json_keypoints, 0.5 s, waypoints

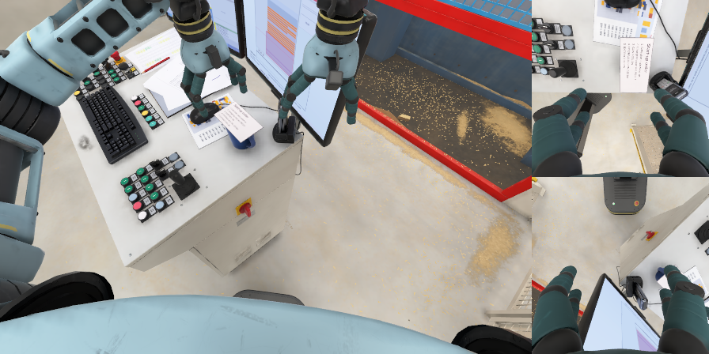R 472 -51 272, 0 0 -100, 0 100 0, 112, tips 19 -66 131, 19 66 131, -19 66 131, -19 -66 131. L 521 160 248, 9 -8 -99, 70 -70 12, 89, tips 19 53 132, 19 -53 132, -19 -53 131, -19 52 131. Camera 124 9 559, 53 6 -85, 12 -99 0
{"right": {"points": [472.2, -51.1, 391.8, 472.0, -117.2, 271.9, 472.0, 14.5, 271.7], "thumb": [18.6, -65.8, 131.2], "index": [18.6, 65.7, 131.2], "middle": [-18.6, 65.7, 131.2], "ring": [-18.6, -65.7, 131.2]}, "left": {"points": [510.8, 169.8, 366.8, 559.8, 122.1, 254.1, 483.1, 198.5, 241.1], "thumb": [18.6, 52.5, 131.7], "index": [18.6, -52.8, 131.5], "middle": [-18.6, -52.9, 131.2], "ring": [-18.6, 52.3, 131.4]}}

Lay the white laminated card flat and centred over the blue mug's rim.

{"done": true}
